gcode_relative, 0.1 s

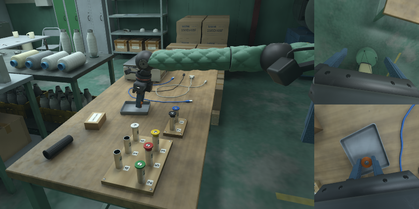R 1129 -401 38, 20 1 -98, 0 -100 -1, 29. L 626 146 279, 0 0 -100, 0 -100 0, 110. Camera 776 435 497, 27 -85 -46, -96 -29 -3

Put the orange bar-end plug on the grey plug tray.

T1 G91 G1 X-0.4 Y1.4 Z-3.2 A0.0 B0.0 C0.1 S0.0
T2 G91 G1 X-0.5 Y1.2 Z0.2 A0.0 B0.0 C0.1 S110.0
